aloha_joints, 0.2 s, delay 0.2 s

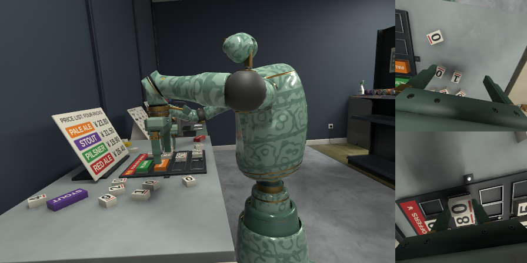R joints 72 21 -61 92 116 -138 16, 512 -103 899, 0 -1 -100, -99 -11 0, 49. L joints 116 80 -99 119 135 -117 78, 402 387 1002, 0 -1 -100, 0 100 -1, 110. Torso joints 284. Base. Camera 206 1041 1188, 12 -98 -18, -99 -11 -7
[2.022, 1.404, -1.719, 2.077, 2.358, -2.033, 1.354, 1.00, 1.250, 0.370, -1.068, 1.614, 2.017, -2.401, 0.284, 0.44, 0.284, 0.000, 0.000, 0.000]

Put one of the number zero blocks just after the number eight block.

[2.023, 1.403, -1.719, 2.078, 2.358, -2.034, 1.355, 1.00, 1.211, 0.364, -1.055, 1.603, 1.957, -2.379, 0.247, 0.32, 0.284, 0.000, 0.000, 0.000]
